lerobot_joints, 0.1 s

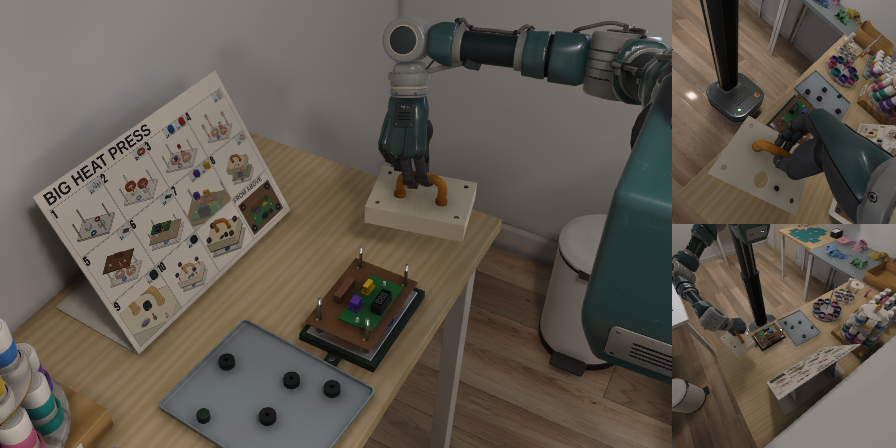R joints 38 58 -40 77 92 -97 -89, 449 -370 189, -13 -21 -97, -20 96 -18, 10, tips 15 34 124, 24 58 125, 5 58 125, -10 43 56, -22 42 51. Torso joints 843. Base. Camera 73 631 1024, 35 -66 -66, -88 -47 -1
{"j1.pos": 38.2, "j2.pos": 58.3, "j3.pos": -40.3, "j4.pos": 76.6, "j5.pos": 91.7, "j6.pos": -96.7, "j7.pos": -89.1, "grip.pos": 10, "thumb_x.pos": 14.6, "thumb_y.pos": 33.7, "thumb_z.pos": 124.2, "index_x.pos": 23.6, "index_y.pos": 58.2, "index_z.pos": 124.9, "middle_x.pos": 5.2, "middle_y.pos": 58.5, "middle_z.pos": 125.2, "ring_x.pos": -10.2, "ring_y.pos": 42.8, "ring_z.pos": 55.9, "little_x.pos": -21.8, "little_y.pos": 41.5, "little_z.pos": 51.2, "t1.pos": 842.8, "forward.pos": 0.0, "left.pos": 0.0, "turn_left.pos": 0.0}

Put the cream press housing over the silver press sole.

{"j1.pos": 36.6, "j2.pos": 59.3, "j3.pos": -38.2, "j4.pos": 78.5, "j5.pos": 93.1, "j6.pos": -93.0, "j7.pos": -79.4, "grip.pos": 0, "thumb_x.pos": 16.1, "thumb_y.pos": 57.7, "thumb_z.pos": 115.1, "index_x.pos": 21.7, "index_y.pos": 47.4, "index_z.pos": 120.8, "middle_x.pos": 5.0, "middle_y.pos": 45.7, "middle_z.pos": 119.1, "ring_x.pos": -10.6, "ring_y.pos": 42.3, "ring_z.pos": 56.1, "little_x.pos": -21.1, "little_y.pos": 40.6, "little_z.pos": 52.0, "t1.pos": 842.9, "forward.pos": 0.1, "left.pos": 0.1, "turn_left.pos": 0.0}
